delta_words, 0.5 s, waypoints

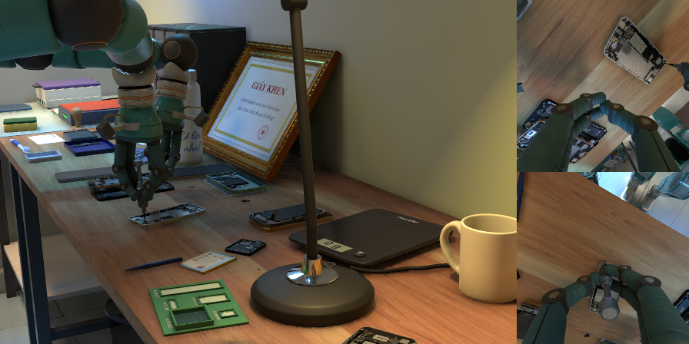R -204 324 1166, 1 100 0, -83 1 56, 4, tips 0 -11 145, 12 10 146, -12 11 145. L -202 335 1324, -20 95 -24, -33 -29 -90, 0, tips 0 4 144, 12 -4 146, -12 -5 146. Base. Camera 391, -1 25 97, 100 2 0

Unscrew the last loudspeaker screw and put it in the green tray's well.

R left 2 down 4 away 2 close 4t500514493i500490496m500488495 L right 1 down 1t500499500i500502500m500501500 B501500500
